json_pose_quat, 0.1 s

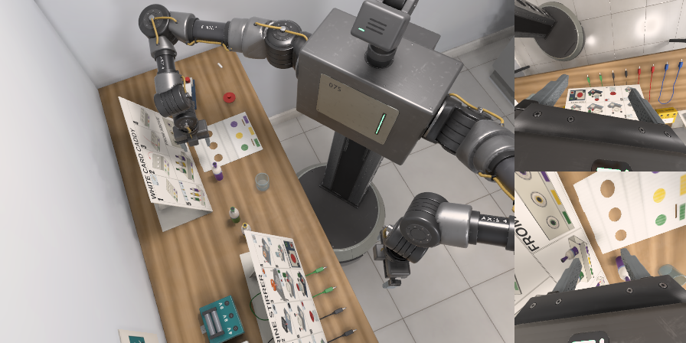R 337 -456 131, 0 -2 -100, -75 66 -1, 72. L 400 260 327, 0 0 -100, 83 55 0, 110. Base. Camera 719 159 1338, -31 -28 -91, -57 82 -6
{"right": {"position": [0.337, -0.456, 0.131], "rotation": [0.005, 0.411, -0.912, 0.008], "gripper": 0.072}, "left": {"position": [0.400, 0.260, 0.327], "rotation": [0.002, -0.473, -0.881, -0.002], "gripper": 0.110}, "base": [0.000, 0.000, 0.000]}

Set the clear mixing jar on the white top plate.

{"right": {"position": [0.354, -0.399, 0.130], "rotation": [0.005, 0.423, -0.906, 0.008]}, "left": {"rotation": [0.001, -0.473, -0.881, -0.001]}}
